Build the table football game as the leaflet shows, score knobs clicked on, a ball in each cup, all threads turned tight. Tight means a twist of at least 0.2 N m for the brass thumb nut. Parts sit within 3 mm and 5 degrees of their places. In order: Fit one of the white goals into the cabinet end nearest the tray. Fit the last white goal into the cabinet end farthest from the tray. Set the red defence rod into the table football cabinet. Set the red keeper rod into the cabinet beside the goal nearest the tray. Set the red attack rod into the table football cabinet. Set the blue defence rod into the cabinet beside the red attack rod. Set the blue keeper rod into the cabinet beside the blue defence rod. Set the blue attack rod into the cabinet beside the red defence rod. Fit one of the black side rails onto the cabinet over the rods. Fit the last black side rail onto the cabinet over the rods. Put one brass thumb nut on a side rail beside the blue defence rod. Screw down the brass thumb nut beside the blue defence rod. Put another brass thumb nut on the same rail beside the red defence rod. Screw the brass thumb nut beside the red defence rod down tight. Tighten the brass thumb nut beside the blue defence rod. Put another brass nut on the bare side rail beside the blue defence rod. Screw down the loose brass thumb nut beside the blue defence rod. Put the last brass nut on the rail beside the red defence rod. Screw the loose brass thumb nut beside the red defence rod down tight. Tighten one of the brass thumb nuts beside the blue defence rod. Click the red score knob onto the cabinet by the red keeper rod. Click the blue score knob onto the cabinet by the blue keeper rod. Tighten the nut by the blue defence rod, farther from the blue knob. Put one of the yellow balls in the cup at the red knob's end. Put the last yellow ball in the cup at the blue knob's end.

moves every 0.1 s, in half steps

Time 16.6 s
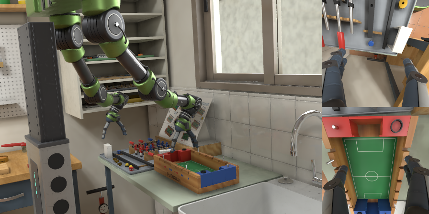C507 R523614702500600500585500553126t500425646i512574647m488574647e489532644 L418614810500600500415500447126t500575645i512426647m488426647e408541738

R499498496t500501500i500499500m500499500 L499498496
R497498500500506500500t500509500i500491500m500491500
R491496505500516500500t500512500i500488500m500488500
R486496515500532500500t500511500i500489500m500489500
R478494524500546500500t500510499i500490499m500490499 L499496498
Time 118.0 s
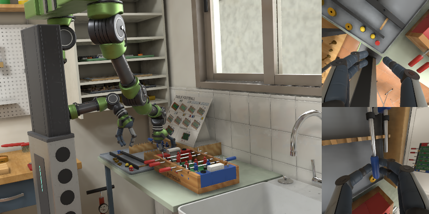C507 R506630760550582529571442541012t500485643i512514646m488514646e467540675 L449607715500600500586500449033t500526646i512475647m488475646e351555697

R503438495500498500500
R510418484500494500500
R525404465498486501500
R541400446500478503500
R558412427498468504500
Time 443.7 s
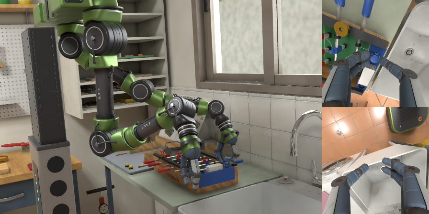C507 R520597521500600500476500597031t500476645i512524646m488524646e446572579 L567616640493600505568508427019t500517643i512480646m488481646e476535662

L457456499497498497500t500504501i500498500m500497500
L425462501496496495500t500506502i500497500
L396468502495494494500t500506502m500497500
L375476501495494494500t500505502
L364482501495494494500
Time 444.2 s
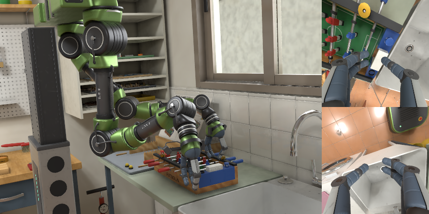C507 R520597521500600500476500597031t500476645i512524646m488524646e446572579 L552609640497600502570504428028t500523645i512477646m488478646e455555665

L361488500495494494500
L364494501495494494500m500499500
L377504500496494495500
L397512499496496495500
L431520499
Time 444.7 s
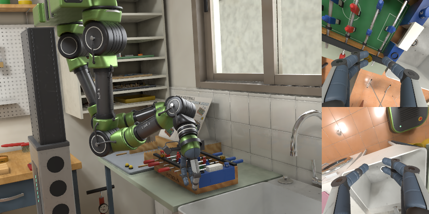C507 R520597521500600500476500597031t500476645i512524646m488524646e446572579 L525608640502600499573498431030t500524645i512477646m488477646e427569668

L462524501497498500500
L483518501
hold
L497502500
hold
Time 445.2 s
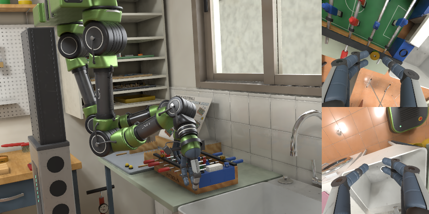C507 R520597521500600500476500597031t500476645i512524646m488524646e446572579 L520611640502600498573497432030t500524645i512477646m488476646e422570669

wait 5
L498500501
hold
L498500501
hold
hold
L497508500t500498500i500501500m500501500
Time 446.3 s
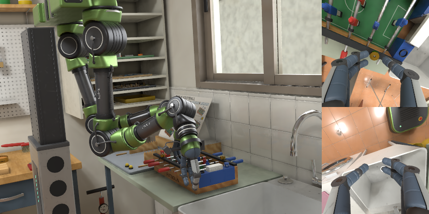C507 R520597521500600500476500597031t500476645i512524646m488524646e446572579 L520612640502600498573497432030t500524645i512477646m488476646e422570669

L497518500t500492498i500505499m500506499
L497524500t500497499i500501500m500502500
L497524500t500491497i500507498m500507498
L498520501t500503501i500500501m500499501
L497514500i500499501m500499501
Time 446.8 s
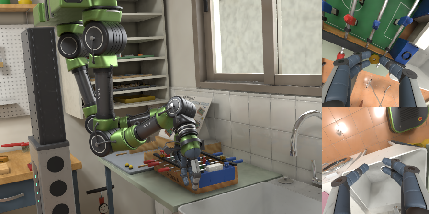C507 R520597521500600500476500597031t500476645i512524646m488524646e446572579 L520616639502600498573497432021t500519644i512481646m488480646e422570669

L498508501t500506502
hold
Lt500501500
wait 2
Lt500496500i500504500m500505500
L496500501
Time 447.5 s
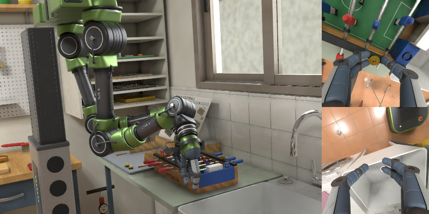C507 R520597521500600500476500597031t500476645i512524646m488524646e446572579 L520617639502600498573497432023t500521645i512481646m488481647e422570669

Lt500496500i500504500m500505500
Lt500496500i500504500m500500499
Lt500495498i500503499m500505498
Lt500483493i500512496m500514495
Lt500474486i500520491m500523490
Lt500478489i500517493m500519492
Lt500480491i500515494
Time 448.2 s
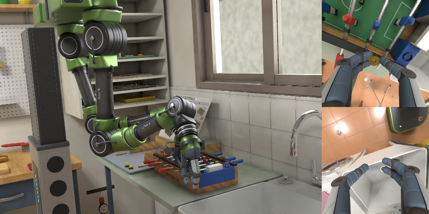C507 R520597521500600500476500597031t500476645i512524646m488524646e446572579 L520617640502600498573497432015t500516644i512486645m488483646e421570669

Lt500477489i500517493m500521491
L497498500500508500500t500474486i500519491m500524489
L496498498499522498500t500473485i500521490m500525488
L496498498499536498500m500525489
L494498500499542498500i500518492
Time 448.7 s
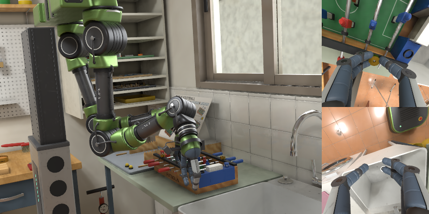C507 R520597521500600500476500597031t500476645i512524646m488524646e446572579 L520617639502600498564497423014t500516644i512487645m488484646e423570669

L494498500500544500500
L496498501502544499500
L498498501499540498500i500521490
L500498503499530498500
L500498503499522498500
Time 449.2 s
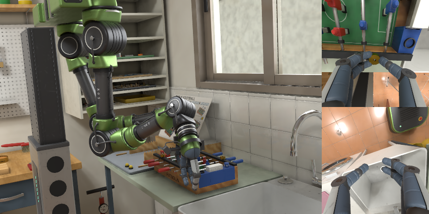C507 R520597521500600500476500597031t500476645i512524646m488524646e446572579 L519617639501600497540497409013t500516643i512484645m488487646e427569669

L500498503500518497500t500474486i500523490m500521490
L500498503500516497500
L500498503499516498500
L500498503500512500500
L500498503500508500500
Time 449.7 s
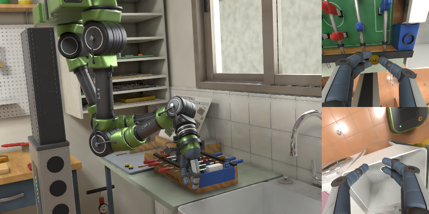C507 R520597521500600500476500597031t500476645i512524646m488524646e446572579 L520617639501600497531497405013t500516643i512484645m488487645e428568669

hold
hold
L498498501500500500500
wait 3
Lt500478489i500520491m500517492
Lt500490496i500509497m500507497
L500498503499502498500t500501500i500499500m500499500
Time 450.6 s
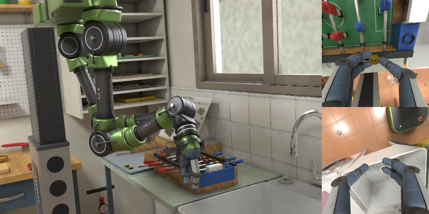C507 R520597521500600500476500597031t500476645i512524646m488524646e446572579 L519617639500600497531498405014t500516644i512484646m488487646e429568669

L501498504t500502500i500498500m500498500
Lt500503500i500497500m500497500
Lt500503500i500497500m500497500
Li500497500m500497500
hold
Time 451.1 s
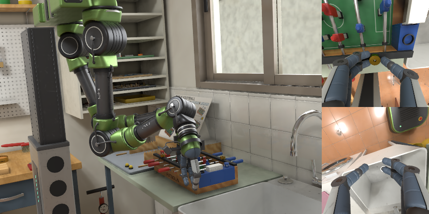C507 R520597521500600500476500597031t500476645i512524646m488524646e446572579 L520617639501600497530497405023t500521644i512480646m488482646e429568669

Lt500499500m500498500
hold
L497498500
L497486500
L496472501t500502502i500500501m500498501
L489462512502498499500t500501501m500501500
L478462527502496499500t500502501m500499501
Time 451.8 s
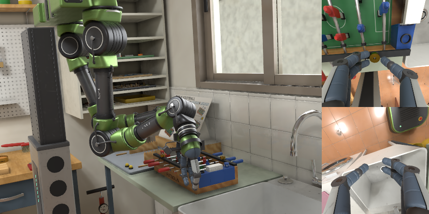C507 R520597521500600500476500597031t500476645i512524646m488524646e446572579 L520614640501600497530497405025t500521645i512479646m488480646e429568669

L456470550500490500500
L440480572500484500500
L426492589500480500500
L421500599501480502500
L418506601501480502500
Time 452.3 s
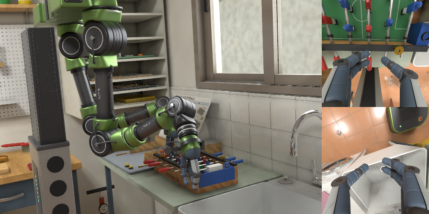C507 R520597521500600500476500597031t500476645i512524646m488524646e446572579 L508610655502600497540497409026t500522645i512479647m488479647e415571673

L418508601501478502500
L418512601503478500500
L417514600503478500500
L417516600501480502500
L418516599501478502500
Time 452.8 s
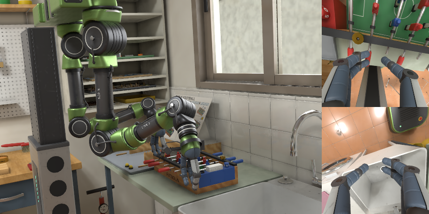C507 R520597521500600500476500597031t500476645i512524646m488524646e446572579 L490613677502600498554497416026t500522645i512479647m488479647e397572672

L420518600501478502500
L420518600503478500500
L420518600503480500500
L420518600504480502500
L418520601503478503500
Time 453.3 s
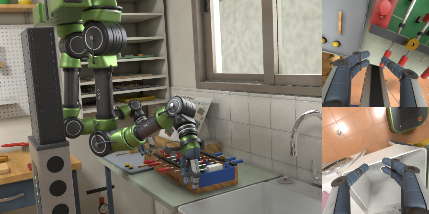C507 R520597521500600500476500597031t500476645i512524646m488524646e446572579 L473616698502600499567498426026t500522645i512479647m488479647e389571664

L418520601503478503500
L420522600501478502500
L420524600501480502500
L421530599501480502500
L424534599503480503500
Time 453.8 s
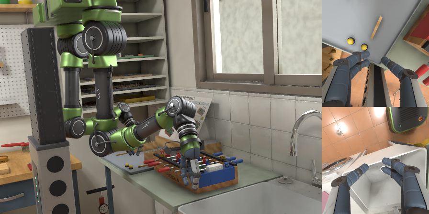C507 R520597521500600500476500597031t500476645i512524646m488524646e446572579 L456621720501600499578498438026t500522645i512479647m488479647e393571660

L431538588503482503500
L443542575503484503500
L459540551501490502500
L478534529501494502500
L491522511
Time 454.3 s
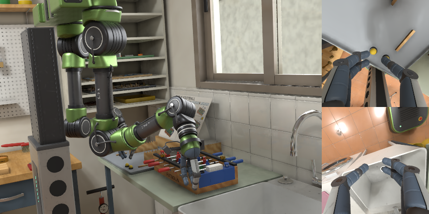C507 R520597521500600500476500597031t500476645i512524646m488524646e446572579 L445630734500600499584499446026t500522645i512479647m488479647e398572664

hold
hold
L499500498
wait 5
L499500498
hold
hold
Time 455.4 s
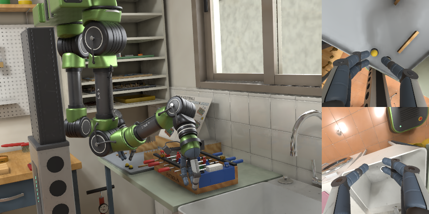C507 R520597521500600500476500597031t500476645i512524646m488524646e446572579 L445631734500600500584500447026t500522645i512479647m488479647e398572664

L499508498
L499520498
L500532500
L498538501
L498536501
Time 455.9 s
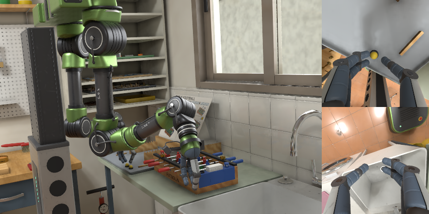C507 R520597521500600500476500597031t500476645i512524646m488524646e446572579 L445636734500600500584500446026t500522645i512479647m488479647e398572664

L497528500
L499516498
L499508498
hold
Lt500497500i500504500m500505500
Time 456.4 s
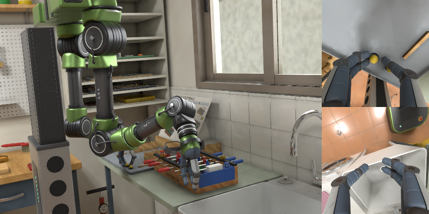C507 R520597521500600500476500597031t500476645i512524646m488524646e446572579 L445640734500600500584500446026t500522645i512479647m488479647e398572665

Lt500490500i500510500m500506500
Li500505500m500506500
Lt500495500i500505500m500501499
Lt500500499i500502499m500503499
Lt500496498i500505498m500506498
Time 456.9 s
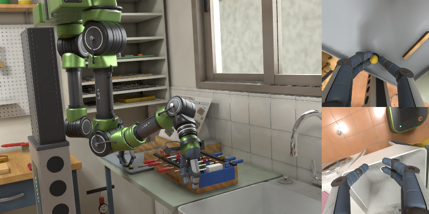C507 R520597521500600500476500597031t500476645i512524646m488524646e446572579 L445640734500600500584500446014t500515646i512485647m488483647e398572665

hold
hold
Lt500495498i500504499m500506498
Lt500494498i500505499
Lt500493498m500507498
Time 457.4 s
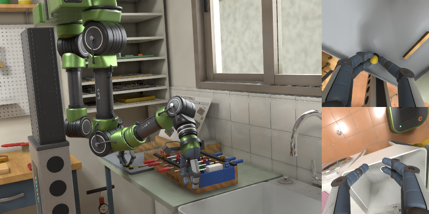C507 R520597521500600500476500597031t500476645i512524646m488524646e446572579 L445640734500600500584500446011t500514645i512487646m488485647e398572665

Lt500493497i500506498
Lt500492497i500507498m500508498
Lt500491496i500507497m500509497
hold
L500496500t500490496i500508497m500510496
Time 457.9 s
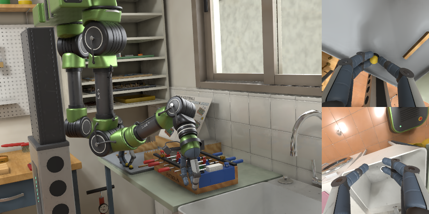C507 R520597521500600500476500597031t500476645i512524646m488524646e446572579 L445640734500600500584500446010t500513644i512487646m488485647e398572665

L500484500
L507468499
L527452495502502499500
L556442492502506499500
L585440488500508500500
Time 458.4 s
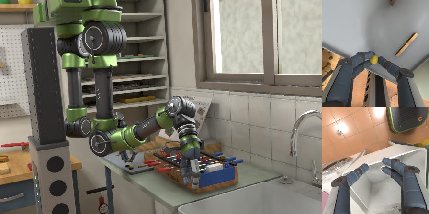C507 R520597521500600500476500597031t500476645i512524646m488524646e446572579 L449633734500600500584500446010t500513644i512487646m488485647e398572665

L605440487500510500500
L615446486499512498500
L620450487499512498500
L622454485499512498500
L623456484499512498500
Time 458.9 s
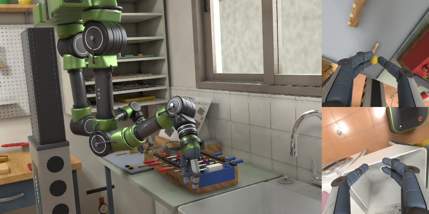C507 R520597521500600500476500597031t500476645i512524646m488524646e446572579 L474622731500600500579501439010t500513644i512487646m488485647e404572676

L623458484499512498500
L623458484499512498500
L623460484500512497500
L625464483502512499500
L625468483502512499500
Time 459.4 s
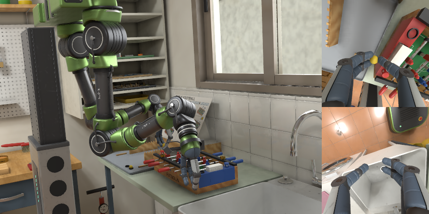C507 R520597521500600500476500597031t500476645i512524646m488524646e446572579 L501613728500600500573500432010t500513644i512487646m488485647e420569687

L623474484499510498500
L609488486499510498500
L589502490499508498500
L556514492
L527520495
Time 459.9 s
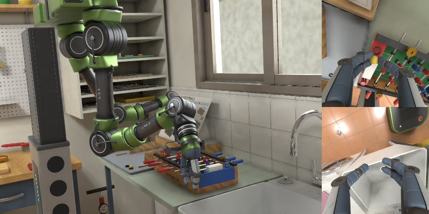C507 R520597521500600500476500597031t500476645i512524646m488524646e446572579 L523612725500600500568500427010t500513644i512487646m488485647e437562694

L507516499
L500508500
hold
hold
hold
hold
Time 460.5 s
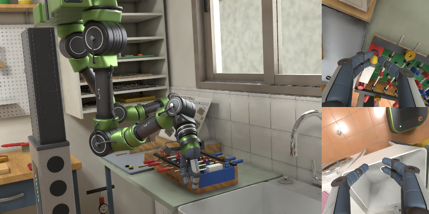C507 R520597521500600500476500597031t500476645i512524646m488524646e446572579 L525614725500600500568500427010t500513644i512487646m488485647e438562694

hold
L497508500
L497516500
L498522501
L500522500502502499500
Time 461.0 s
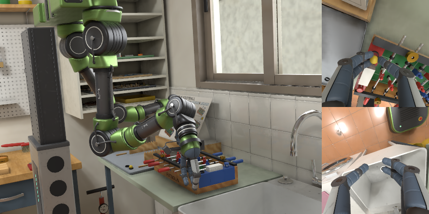C507 R520597521500600500476500597031t500476645i512524646m488524646e446572579 L525617725500600500568500427010t500513644i512487646m488485647e438562694

L500518500
L499512498
L497506500500500500500
L497506500
hold
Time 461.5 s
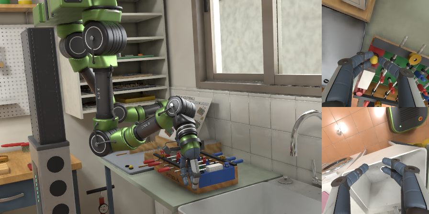C507 R520597521500600500476500597031t500476645i512524646m488524646e446572579 L525618725500600500568500426010t500513644i512487646m488485646e438562694

hold
L498500501
hold
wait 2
L497498500
hold
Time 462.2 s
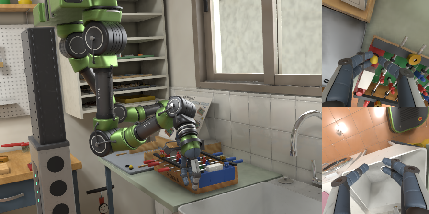C507 R520597521500600500476500597031t500476645i512524646m488524646e446572579 L525618725500600500568500426010t500513644i512487646m488485646e438562694

hold
hold
Lt500491497
L497502500t500496499i500504499m500505499
L497504500t500500499i500499500m500499500
L497506497t500501500i500498500m500498500
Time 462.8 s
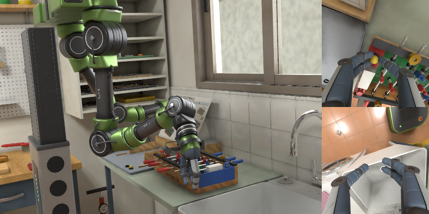C507 R520597521500600500476500597031t500476645i512524646m488524646e446572579 L525618725500600500568500426011t500514645i512487646m488485646e438562694

Lt500502500i500497500m500497500
Lt500503500i500496500m500495501
Lt500503500i500496500m500495501
Lm500494501
Lm500494502
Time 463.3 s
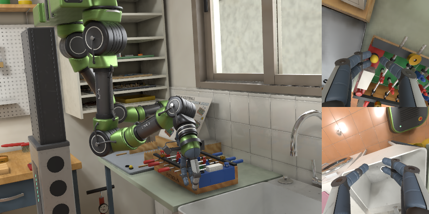C507 R520597521500600500476500597031t500476645i512524646m488524646e446572579 L525619725500600500568500426018t500518645i512482646m488484645e438562694

Lm500493502
Lm500492503
L496502501
Lm500491503
L496492501t500501500i500499500m500496501
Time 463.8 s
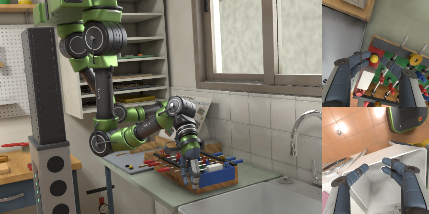C507 R520597521500600500476500597031t500476645i512524646m488524646e446572579 L525619725500600500568500426022t500519645i512481646m488477647e438562694

L497474500t500502500m500502499
L489460499i500499500m500504499
L475456498t500502500i500498500m500503499
L446462499
L416476498t500502501
